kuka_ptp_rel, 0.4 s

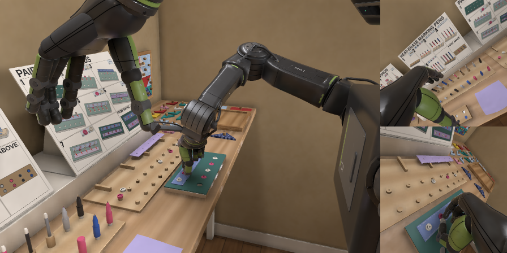R joints 109 19 -112 104 -98 101 -36, 468 -120 33, 1 0 -100, 45 -89 0, 3, tips 17 34 106, 18 58 108, 7 44 66, -10 41 60, -22 40 54. L joints -4 133 33 103 119 -69 35, 424 286 327, 0 0 -100, -100 0 0, 96, tips 15 12 123, 21 -106 124, 4 -106 125, -13 -107 122, -28 -104 102. Torso joints 333. Base. Camera 214 566 435, 31 -89 -34, -94 -33 0

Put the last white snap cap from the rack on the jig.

R: PTP_REL {A1 0.25, A2 -0.33, A3 0.76, A4 10.40, A5 -2.31, A6 -1.10, A7 1.76}
R: GRIP(0.5)
L: PTP_REL {A1 -0.10, A2 0.03, A3 0.00, A4 -0.07, A5 0.00, A6 0.04, A7 -0.03}
